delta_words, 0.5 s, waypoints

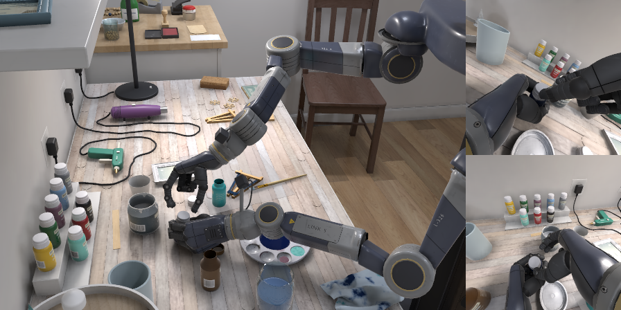R -105 671 862, -18 82 -54, -95 0 32, 43, tips 14 18 125, 23 76 125, 6 76 126, -10 40 66, -21 39 60. L -122 733 863, -66 41 63, 71 9 69, 1, tips 15 -38 122, 22 -54 122, 7 -54 124, -11 -45 58, -22 -42 51. Camera 768, 1 53 85, 100 -2 0

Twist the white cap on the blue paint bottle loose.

R right 0 close 1t500499500i500501500m500500500r500500500l500500500 L down 1 tipaway 0 open 36t500521502i501479503m501477500r501504505l500501503
